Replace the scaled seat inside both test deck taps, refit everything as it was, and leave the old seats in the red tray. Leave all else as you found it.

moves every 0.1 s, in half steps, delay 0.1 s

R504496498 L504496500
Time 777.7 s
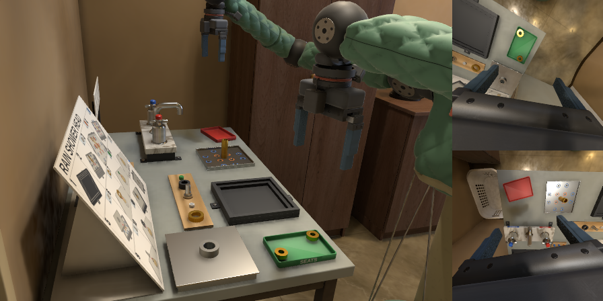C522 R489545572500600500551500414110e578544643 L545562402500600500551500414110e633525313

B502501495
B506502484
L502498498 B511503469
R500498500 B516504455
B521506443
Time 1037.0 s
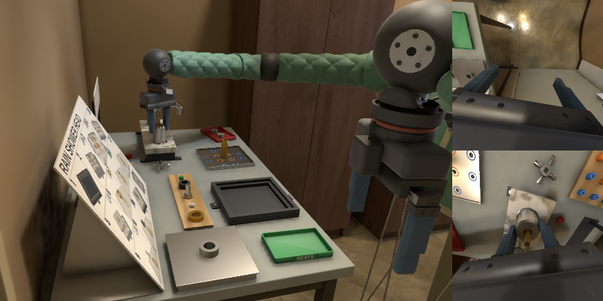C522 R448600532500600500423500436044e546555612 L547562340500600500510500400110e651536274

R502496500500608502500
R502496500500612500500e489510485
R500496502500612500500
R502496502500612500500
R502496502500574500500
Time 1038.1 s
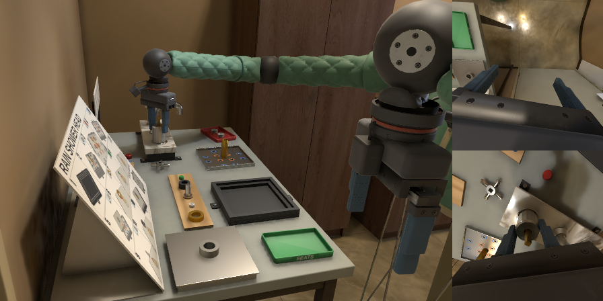C522 R447599531500600500414500552044e546558611 L547562340500600500510500400110e651536274

R502498502500414500500
R502498502500396500500
R502496502500392500500e493494491
R502496502500390500500
R502496502500392500500
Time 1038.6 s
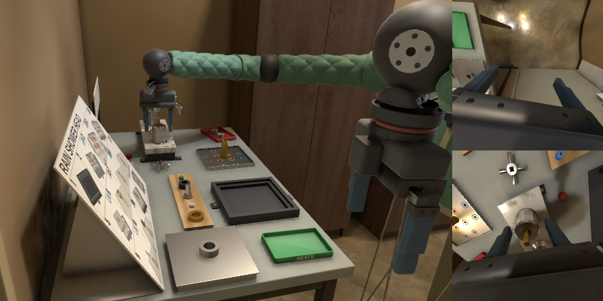C522 R447600531500600500402500479066e546556612 L547562340500600500510500400110e651536274

R502498502500392500500e491494489
R502498502500394500460
R502496502500420500460
R504498502500466500460
R502498502500522500500
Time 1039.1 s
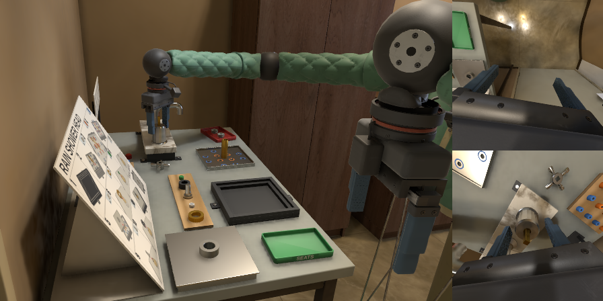C522 R447599532500600500460500409066e546554612 L547562340500600500510500400110e651536274

R502498502498572500500e493506489
R502498500498600500500
R502496502500608500460
R502498500500608500490e491508487
R502498500500610500490
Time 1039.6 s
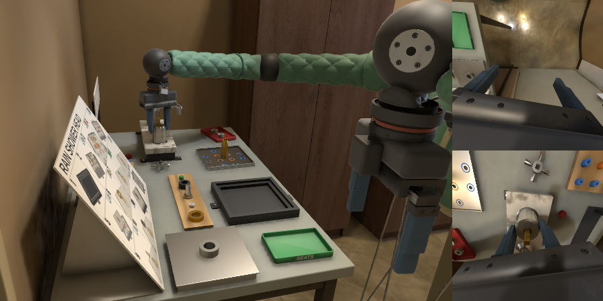C522 R447599532500600500413500450044e546556612 L547562341500600500510500400110e651536274

R502498500500610500490
R502498502500612500500e491508487
R502498502500600500500
R502498504500558500500
R502498502500522500500
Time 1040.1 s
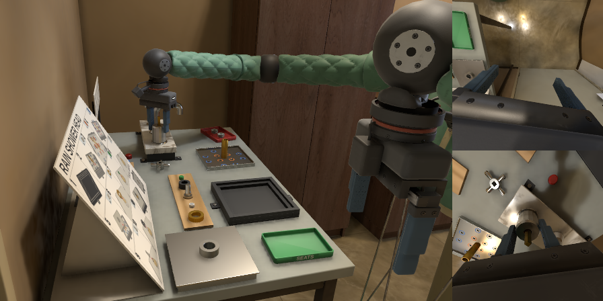C522 R447599531500600500410500544045e546557611 L547562340500600500510500400110e651536274

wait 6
R502500502
R502502502
hold
hold
R502502502500502500514
hold
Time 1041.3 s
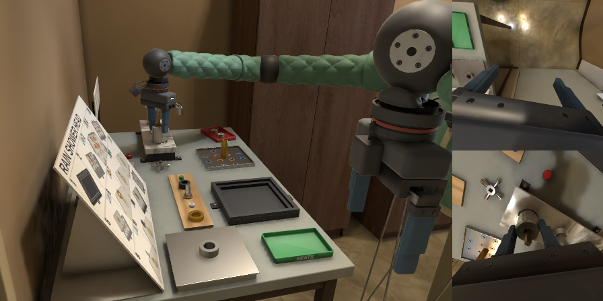C522 R447599531500600500415500552044e546557611 L547562340500600500510500400110e650536274

hold
hold
R502492502
R502480502
R502468502
